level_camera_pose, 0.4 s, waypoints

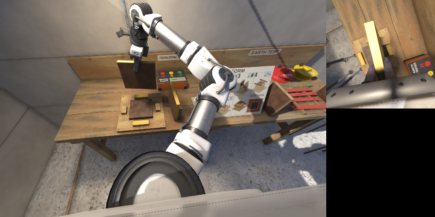R -135 351 524, -26 97 0, 4 1 100, 18. Base. Camera 647, 0 80 60, 100 0 0
R466588381474597500504501600018 B500500500

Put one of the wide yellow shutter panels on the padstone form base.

R461609387475597496490501600000
